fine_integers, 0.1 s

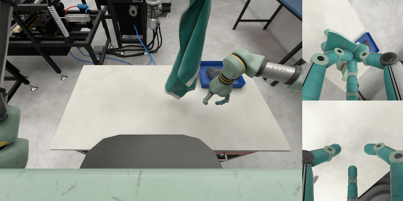R 445 -301 964, 0 0 -100, -100 0 0, 46, tips 0 -31 146, 27 16 146, -26 15 146. L 489 -128 1401, 47 0 -88, 88 -8 47, 2, tips 0 11 144, 7 -4 142, -6 -4 142. Base. Head 0 57. Camera 96 -4 1507, 54 0 -84, 0 -100 0
44527,-30140,96383,-22246,22152,-59,4560,0,-3107,14623,2693,1553,14639,-2624,1503,14614,48858,-12779,140100,20300,18735,5157,155,0,1109,14353,704,-384,14225,-576,-437,14223,0,0,0,2,10000

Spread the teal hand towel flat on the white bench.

44534,-30115,96388,-22255,22161,-78,4554,0,-3041,14639,2704,1571,14639,-2658,1510,14622,48603,-10842,139465,20422,18843,4998,1319,0,-816,13138,-1538,870,12433,1559,935,12427,1,20,2,-1,9996
